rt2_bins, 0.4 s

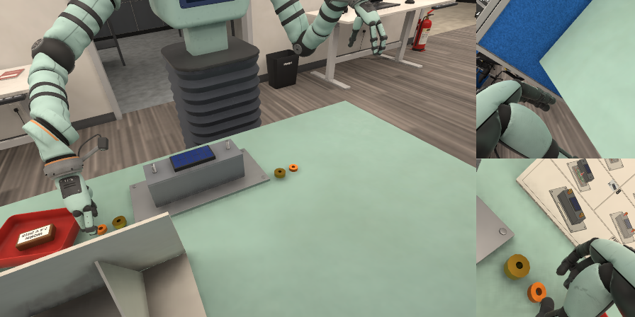R 542 -460 876, 0 0 -100, 100 0 0, 20, tips 13 17 90, 14 62 91, 5 37 63. L 413 328 1055, 0 0 -100, -100 0 0, 81, tips 13 10 103, 18 -89 104, 3 -90 105. Base. Camera 1010 -301 1293, -75 27 -60, 40 91 -9

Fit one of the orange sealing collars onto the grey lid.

0 128 128 106 128 128 128 193 128 128 128 128 128 128 128 128 128 128 128 128 128 128 128 0 128 128 128 128 128 128 128 128 128 128 128 128
